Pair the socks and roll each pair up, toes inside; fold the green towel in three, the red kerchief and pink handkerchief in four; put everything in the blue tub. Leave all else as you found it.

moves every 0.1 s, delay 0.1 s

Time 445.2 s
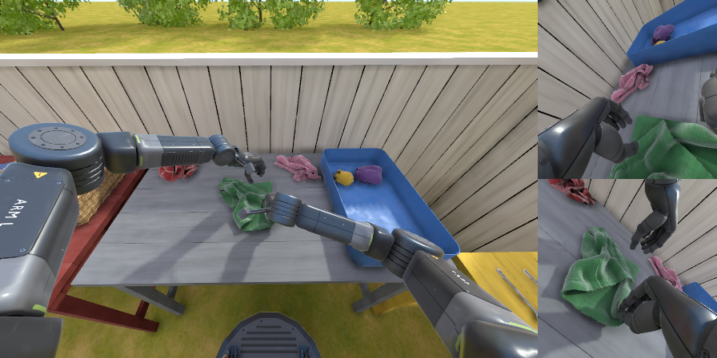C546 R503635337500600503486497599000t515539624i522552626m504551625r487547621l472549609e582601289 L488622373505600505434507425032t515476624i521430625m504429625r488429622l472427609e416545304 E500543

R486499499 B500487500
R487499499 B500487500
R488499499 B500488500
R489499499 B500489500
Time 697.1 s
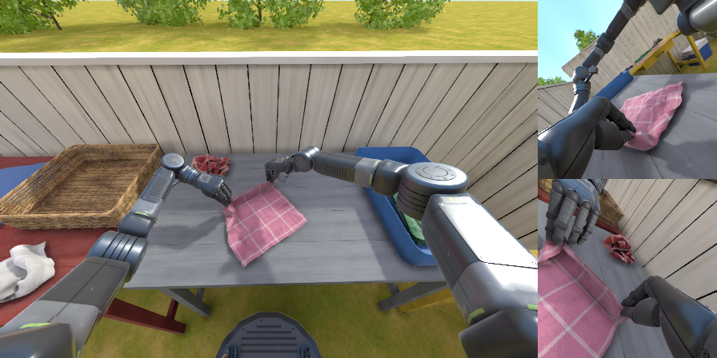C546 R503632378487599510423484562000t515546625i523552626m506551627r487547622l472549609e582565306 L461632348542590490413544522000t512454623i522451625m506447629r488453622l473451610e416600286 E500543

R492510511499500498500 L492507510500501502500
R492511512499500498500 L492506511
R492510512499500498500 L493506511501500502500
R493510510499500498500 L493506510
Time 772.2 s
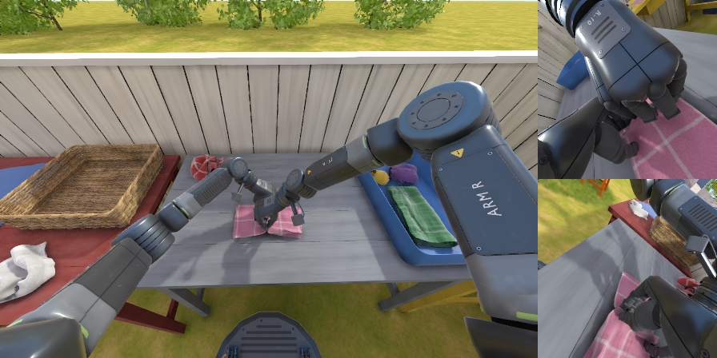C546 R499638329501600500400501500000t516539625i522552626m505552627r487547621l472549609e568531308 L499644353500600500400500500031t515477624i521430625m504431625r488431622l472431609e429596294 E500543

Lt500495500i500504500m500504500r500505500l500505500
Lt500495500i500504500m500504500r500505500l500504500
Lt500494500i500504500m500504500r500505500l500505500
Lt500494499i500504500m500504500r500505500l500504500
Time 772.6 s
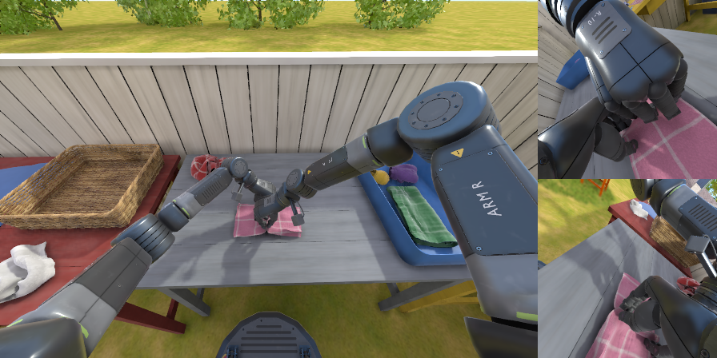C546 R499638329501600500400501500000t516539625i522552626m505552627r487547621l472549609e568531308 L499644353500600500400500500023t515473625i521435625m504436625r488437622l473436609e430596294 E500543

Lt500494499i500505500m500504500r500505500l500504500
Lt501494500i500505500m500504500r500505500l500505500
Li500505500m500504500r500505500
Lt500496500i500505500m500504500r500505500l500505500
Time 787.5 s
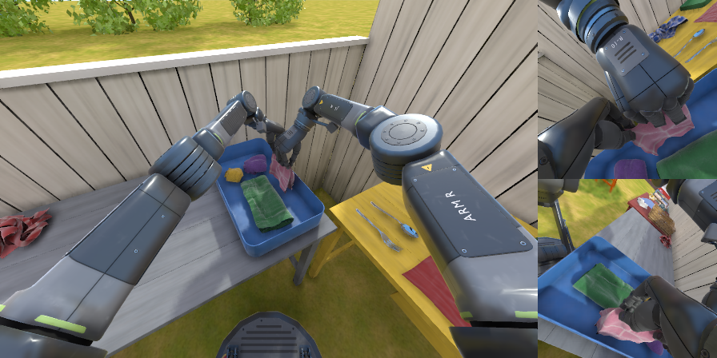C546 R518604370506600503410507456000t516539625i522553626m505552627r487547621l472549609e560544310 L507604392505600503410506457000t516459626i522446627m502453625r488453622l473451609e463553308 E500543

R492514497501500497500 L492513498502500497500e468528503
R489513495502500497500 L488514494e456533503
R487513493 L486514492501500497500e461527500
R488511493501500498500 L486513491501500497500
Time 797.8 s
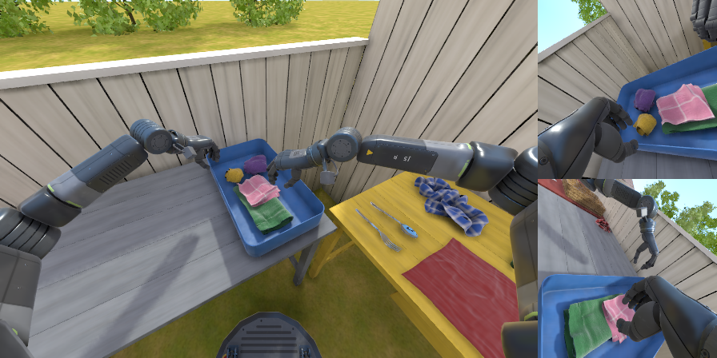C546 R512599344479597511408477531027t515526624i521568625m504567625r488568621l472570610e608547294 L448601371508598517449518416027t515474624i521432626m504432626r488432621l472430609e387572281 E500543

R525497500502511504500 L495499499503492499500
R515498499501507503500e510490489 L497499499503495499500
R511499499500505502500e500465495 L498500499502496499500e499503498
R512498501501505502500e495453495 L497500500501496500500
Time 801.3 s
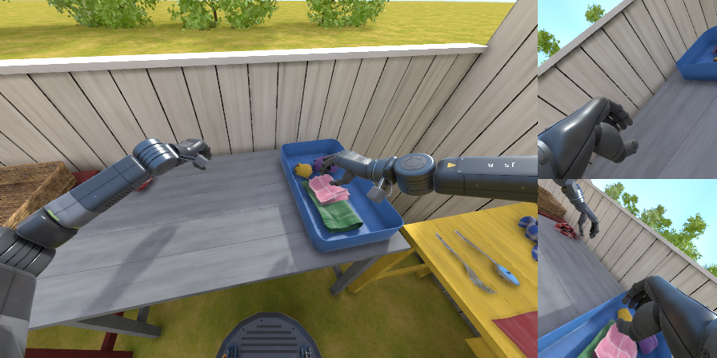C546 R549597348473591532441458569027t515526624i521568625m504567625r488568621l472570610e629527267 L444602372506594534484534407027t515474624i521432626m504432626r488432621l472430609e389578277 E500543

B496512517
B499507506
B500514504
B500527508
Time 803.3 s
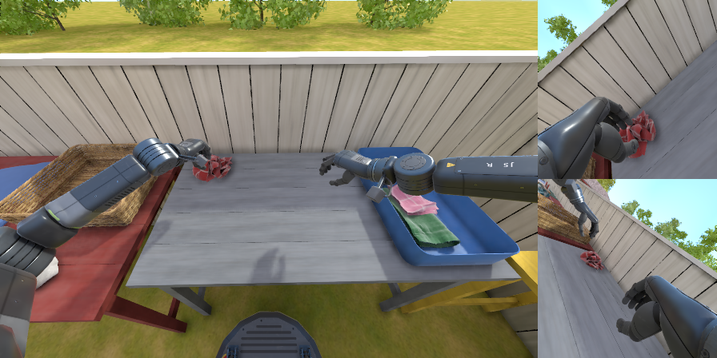C546 R548597349472590532441457569027t515526624i521568625m504567625r488568621l472570610e625527269 L443602372505594533484534407027t515474624i521432626m504432626r488432621l472430609e385578275 E500543

hold
hold
L498501503t500498500i500503500m500503500r500503500l500503500
L495504507501500501500t500496500i500506500m500506500r500505500l500505500
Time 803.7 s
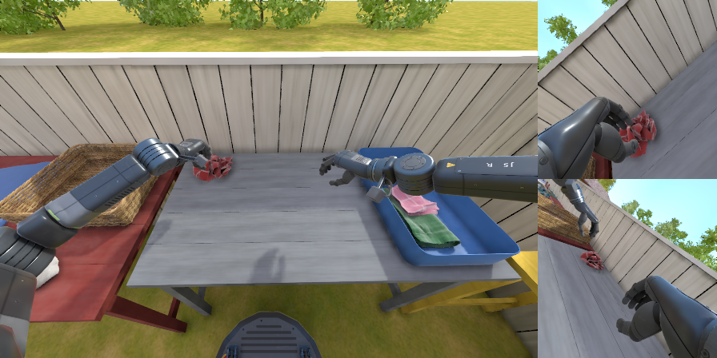C546 R548597349472591532441457569027t515526624i521568625m504567625r488568621l472570610e625527269 L443602372506594533484534407027t515474624i521432626m504432626r488432621l472430609e385578275 E500543

L491509511t500496500l500505500
L490512514501500501500t500496500i500506500m500506500r500505500l500505500
L489514516501500501500t500496500l500504500
L489515516501500502500
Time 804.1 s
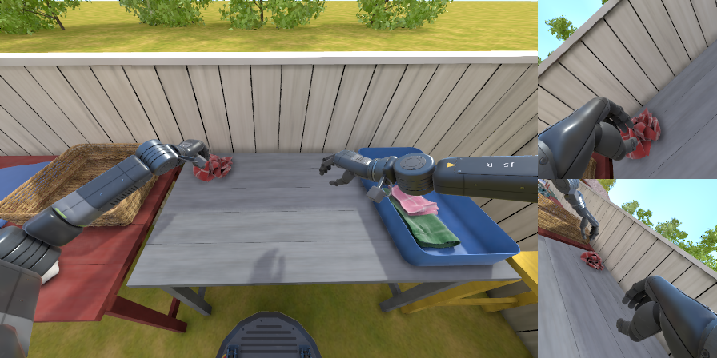C546 R548597349472591532441457569027t515526624i521568625m504567625r488568621l472570610e626527269 L439607378504594534484535408015t515469624i521439626m504439626r488438622l472436609e386579275 E500543

L490516514502500502500t500499500
L491517513502500502500t500495499i500503499m500502499
L491518512t500501500i500500499m500500499
L492518512502500502500t500499500i500499500
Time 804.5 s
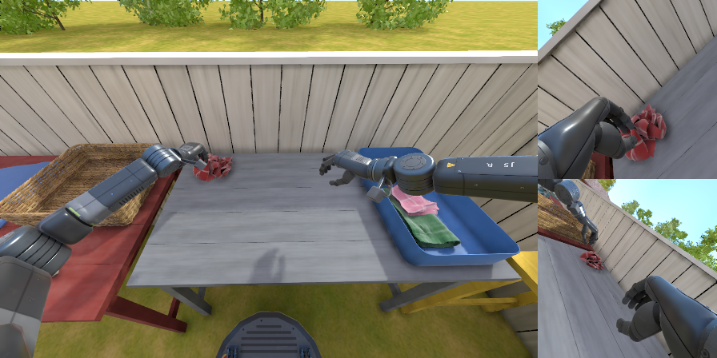C546 R548597349472590532441457569027t515526624i521568625m504567625r488568621l472570610e626527269 L435614384502593536483536408009t515466624i521442625m504441625r488440622l472438609e388582277 E500543

L494520511
L495521509502500502500m500499501
L496522507502500503500
L497523506502499503500
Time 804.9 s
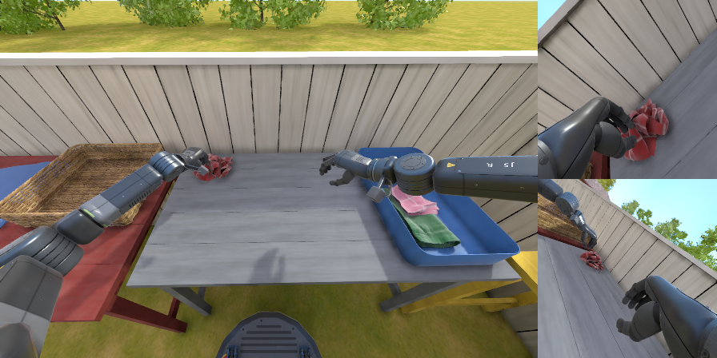C546 R548597349472591532441457569027t515526624i521568625m504567625r488568621l472570610e626527269 L432623389499593538481537409011t515466624i521440625m504440625r488440622l472438609e391585278 E500543

L497523505503498504500
L499523504504498504500
L500519502503498504500
L500513501502499503500
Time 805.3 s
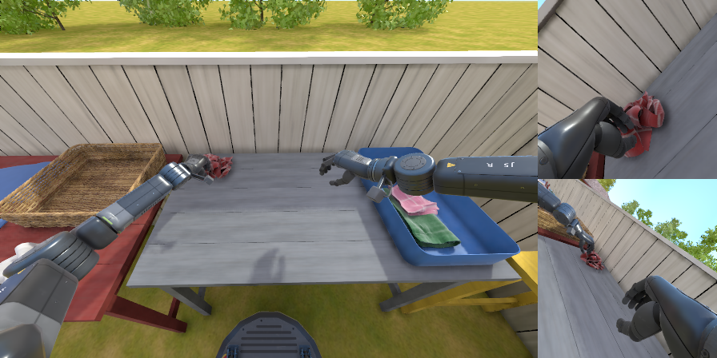C546 R548597349472590532441457569027t515526624i521568625m504567625r488568621l472570610e626527269 L431633391494591542481540410011t515466624i521440625m504440626r488440621l472438609e396590279 E500543

L499506500
hold
L500498499
hold
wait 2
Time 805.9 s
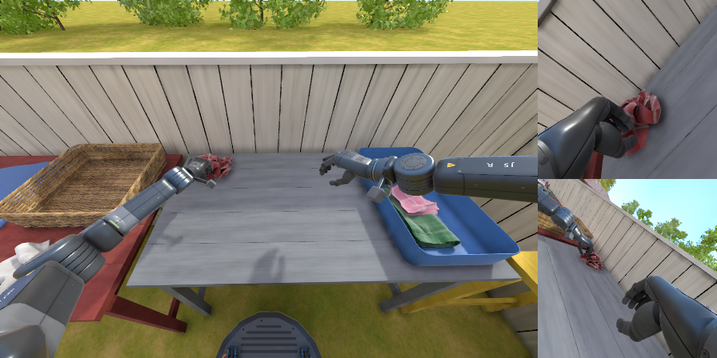C546 R548597349472590532441457569027t515526624i521568625m504567625r488568621l472570610e625527269 L431636392491590542481540411011t515466624i521440625m504440626r488440621l472438609e398593278 E500543

hold
L498498500
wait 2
L500499499
hold
L501499498502499500500t500504501i500496500m500497500r500496500l500496500
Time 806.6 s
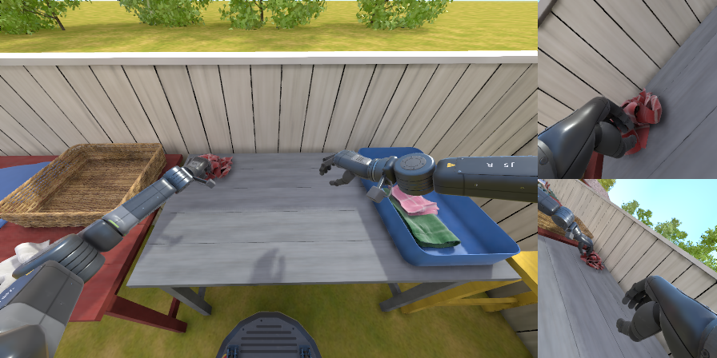C546 R548597349472590532441457569027t515526624i521568625m504567625r488568621l472570610e626527269 L431636392491590542481540411011t515466624i521440625m504440626r488440621l472438609e397593278 E500543

L501497497504498498500
L502496496506497496500t500503500i500497500r500497500
L502495496509497495500
L504495496510496494500e506519487
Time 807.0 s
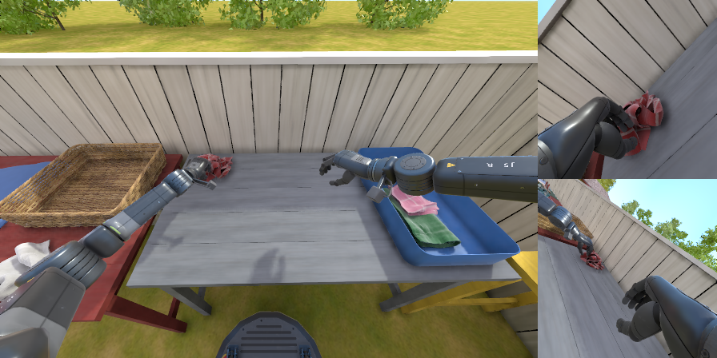C546 R548597349472590532441457569027t515526624i521568625m504567625r488568621l472570610e625527269 L431635391493587548485547413017t515469625i521437625m504437626r488436622l472434609e398596276 E500543

L505495496511496494500e510521486
L506496497511496494500e515524486
L506498498511496494500e520527486
L508499499511495494500
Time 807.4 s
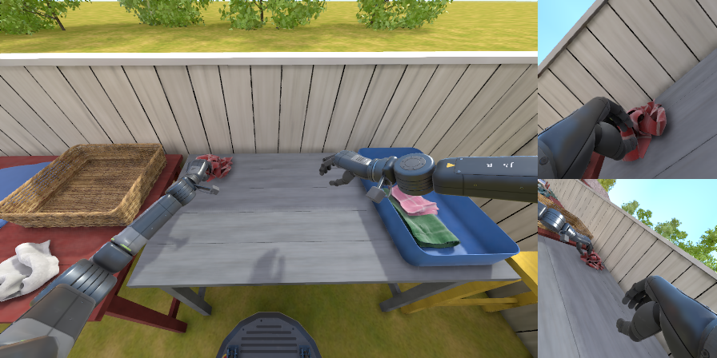C546 R548597349472590532441457569027t515526624i521568625m504567625r488568621l472570610e626527269 L434633391497579561495561421017t515469624i521437625m504437626r488436622l472434609e402605270 E500543

L510499501510494494500
L511499503510493494500
L510499505510493495500
L508499506509494496500
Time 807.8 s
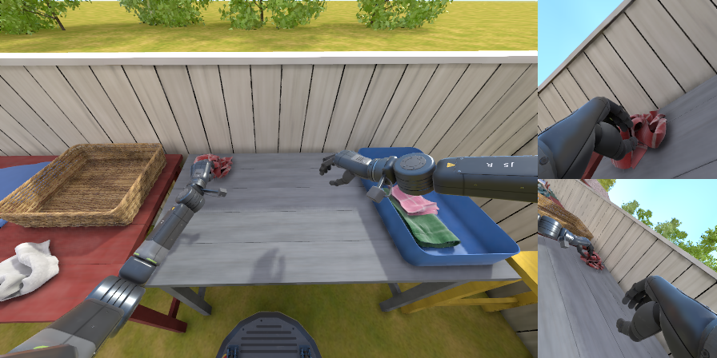C546 R548597349472590532441457569027t515526624i521568625m504567625r488568621l472570610e625527269 L438632392498570572507572431018t515469624i521437625m504437626r488436622l472434609e415616266 E500543

L504499508507496497500
L502500510504497498500
L500500512
L498499513
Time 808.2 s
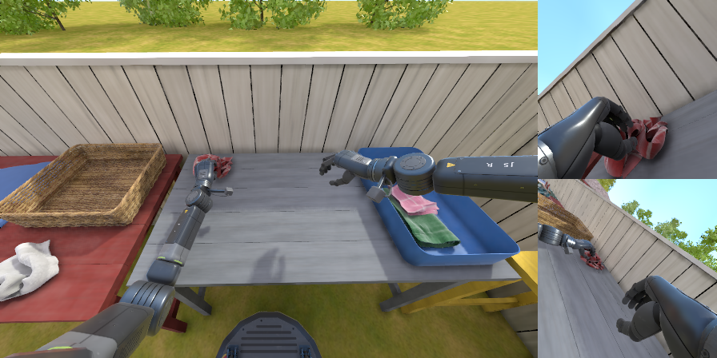C546 R548597349472590532441457569027t515526624i521568625m504567625r488568621l472570610e625527269 L440633397497564577514576437018t515469624i521437625m504437626r488436622l472434609e431622266 E500543

L496499513501500500500
L497499511
L498499508
L499498504
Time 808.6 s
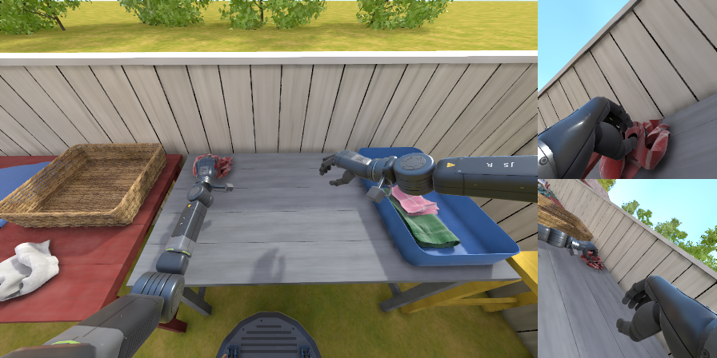C546 R548597349472590532441457569027t515526624i521568625m504567625r488568621l472570610e625527269 L439633402497563577514577438018t515469624i521437625m504437626r488436622l472434609e436620271 E500543

hold
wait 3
L498499499
hold
L498499499
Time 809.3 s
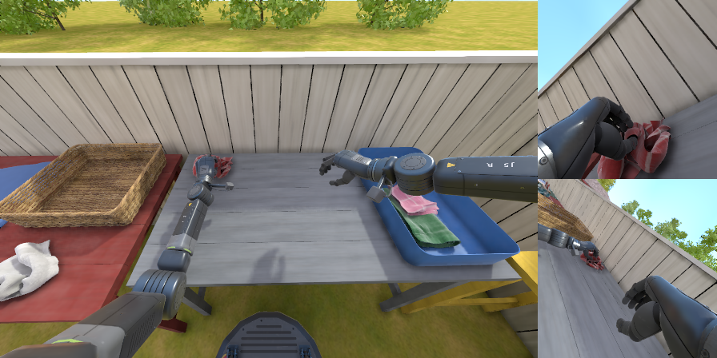C546 R548597349472590532441457569027t515526624i521568625m504567625r488568621l472570610e625527269 L439633403497563577514577438018t515469624i521437625m504437626r488436622l472434609e437619272 E500543

hold
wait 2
L499499501t500495500i500505500m500506500r500505500l500505500
L498498502
L499498502t500495500i500506500m500506500r500505500l500505500
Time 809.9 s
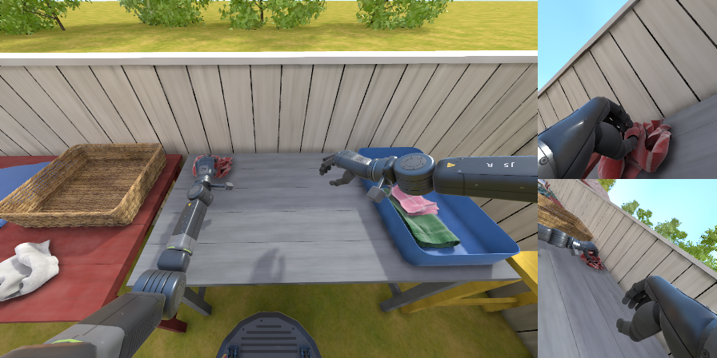C546 R548597349472590532441457569027t515526624i521568625m504567625r488568621l472570610e625527269 L438633403497563577514577438016t515469624i521438626m504438626r488437622l472435609e438619272 E500543

L499498502t500496500i500506500m500506499r500505500l500505500
L499498502t500496500i500506500m500506500r500505500l500505500
L499498502t500496500i500506500m500506500r500505500l501505500
L499499501t500496500i500506499m500505500r500505500l501505500
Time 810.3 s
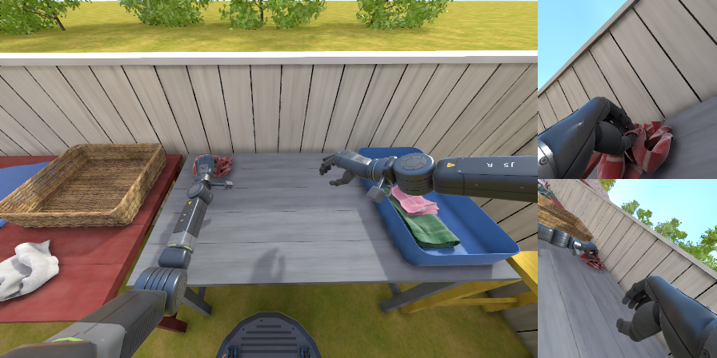C546 R548597349472590532441457569027t515526624i521568625m504567625r488568621l472570610e625527269 L438632404497563577514577438002t515463624i521445626m504446625r488444622l472442609e438618274 E500543

Lt500495500i500507498m500506499r500505500l500505500
Lt500493499r500505500l500505500
Lt500490497i499507498m500504498r500505500l500504500
Lt502476491i498514495m501507496
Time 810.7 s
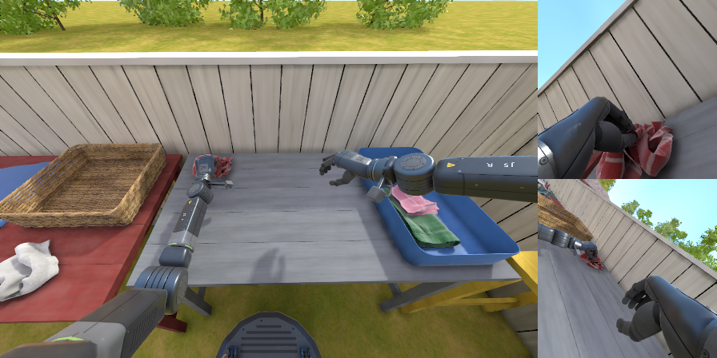C546 R548597349472590532441457569027t515526624i521568625m504567625r488568621l472570610e625527269 L438632405497563577514577438000t515463626i522447626m504450627r488450622l472448609e438618274 E500543

Lt504464483i497521491m501511494
Lt505461480i497523490m501511494l500501500
Lm502511494
hold
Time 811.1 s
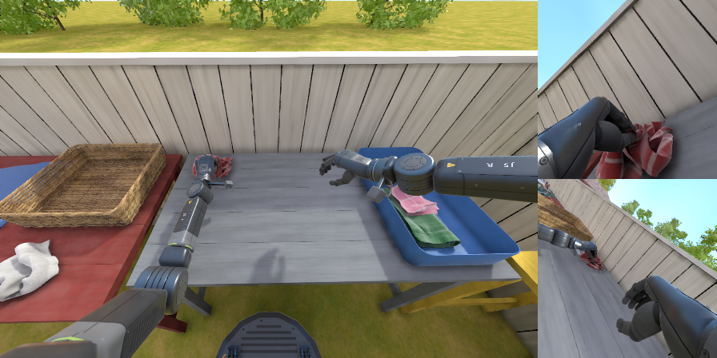C546 R548597349472590532441457569027t515526624i521568625m504567625r488568621l472570610e625527269 L438632405497563577514577438000t515462626i522449626m502451626r488453622l472451609e438618274 E500543

Lt505461479m503511494
Lt505461480
Li497522489
hold
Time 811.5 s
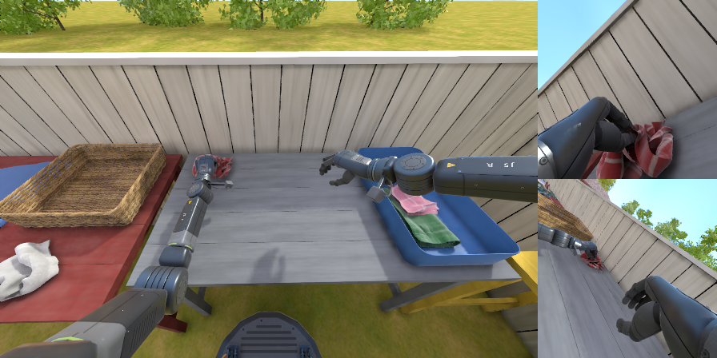C546 R548597349472590532441457569027t515526624i521568625m504567625r488568621l472570610e625527269 L438632405497563577514577438000t516462625i522449626m507451626r488453622l472451609e438618274 E500543

L499495499
L499490498499500500500
L499485496498501500500e466493500
L499480494497501501500e459490501
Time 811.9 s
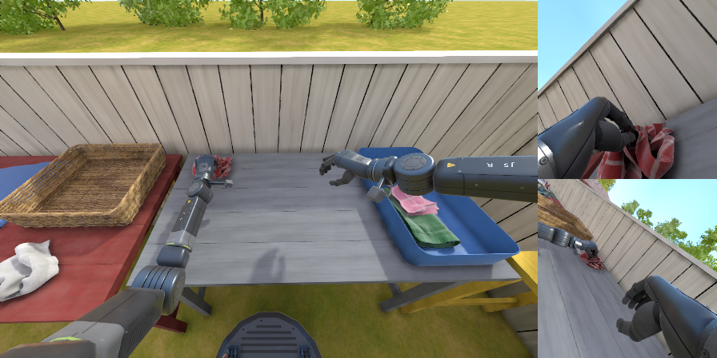C546 R548597349472590532441457569027t515526624i521568625m504567625r488568621l472570610e625527269 L438631404497564577514577437000t514461625i522449626m508451626r488453622l472451609e435617274 E500543

L501477492496501501500e461488502
L503475490495501501500e466487502
L503475489495502501500e471486501
L503475488495503501500
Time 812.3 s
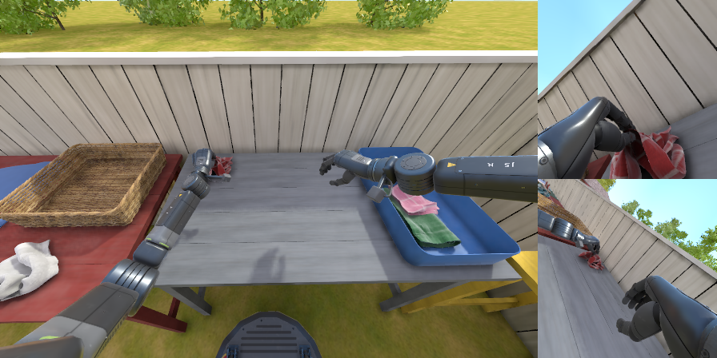C546 R548597349472590532441457569027t515526624i521568625m504567625r488568621l472570610e625527269 L438622401497568574512573433000t514461625i522449626m508451626r488453622l472451609e420613274 E500543

L503478486495504501500
L503478485496504501500
L504479483497505501500
L505480482497505501500
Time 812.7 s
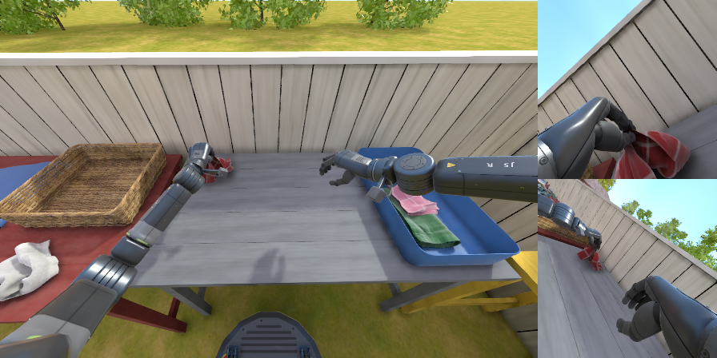C546 R548597349472590532441457569027t515526624i521568625m504567625r488568621l472570610e625527269 L440613396499572569508569428000t514461625i522449626m508451626r488453622l472451609e409607274 E500543

L506481481497505501500
L507481481497505501500
L507482481497504501500
L507483481497504501500
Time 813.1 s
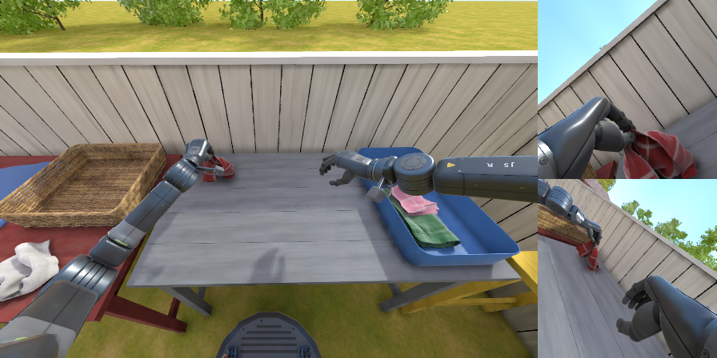C546 R548597349472590532441457569027t515526624i521568625m504567625r488568621l472570610e625527269 L443605388502575566501566425000t514461625i522449626m508451626r488453622l472451609e401603272 E500543

L508483481497505502500
L508482482497505501500
L508481482497504501500
L508481483498504501500
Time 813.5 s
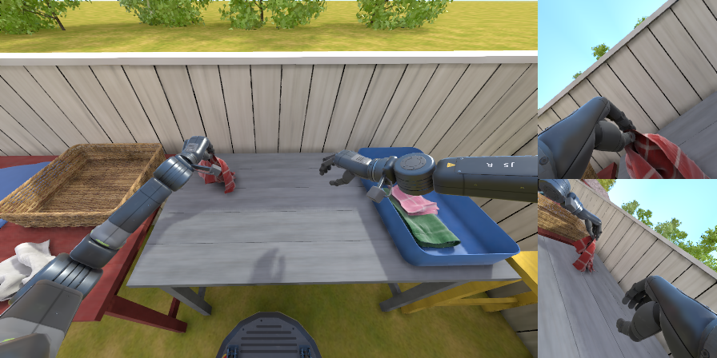C546 R548597349472590532441457569027t515526624i521568625m504567625r488568621l472570610e625527269 L447599381505578562495562422000t514461625i522449626m508451626r488453622l472451609e396599271 E500543

L509481483498504500500
L510481483498504500500e492488502
L511480484499504500500e493488503
L510481484499504500500
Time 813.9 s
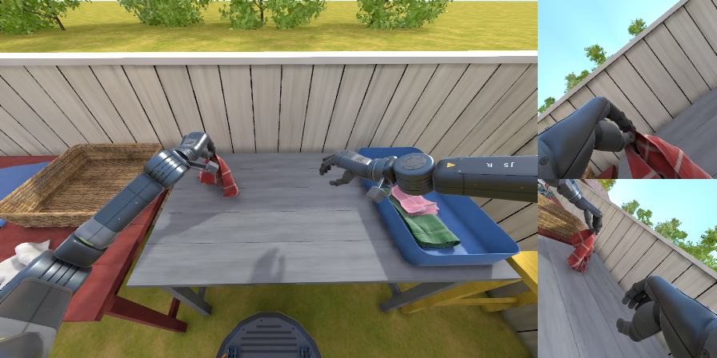C546 R548597349472591532441457569027t515526624i521568625m504567625r488568621l472570610e625527269 L451591374508580559490560421000t514461625i522449626m508451626r488453622l472451609e393595272 E500543

L511481484498504500500
L512480485498503500500
L511482486499503500500
L509486489499503500500
